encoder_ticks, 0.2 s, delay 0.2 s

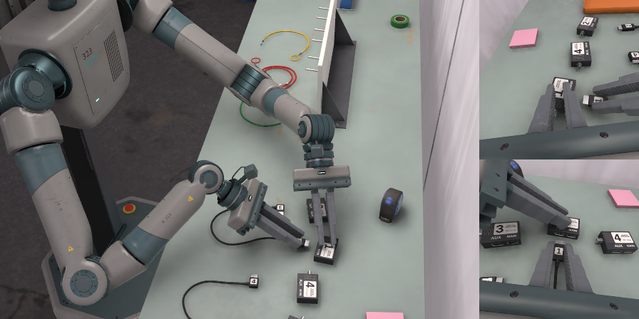R joints 35 35 -43 121 14 -81 -132, 685 -196 28, 79 7 -61, 9 -100 0, 19. L joints 55 1 -48 70 59 -59 157, 755 -187 38, 31 -72 -62, -92 -39 -1, 15. Torso joints 630. Camera 934 -1056 1118, -29 67 -68, 94 34 -6
2444,2446,1559,3424,2207,1127,544,19,2675,2061,1500,2840,2722,1376,3831,15,630

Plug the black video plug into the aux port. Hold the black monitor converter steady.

2459,2422,1552,3393,2191,1119,551,0,2666,2054,1493,2804,2723,1384,3808,15,628
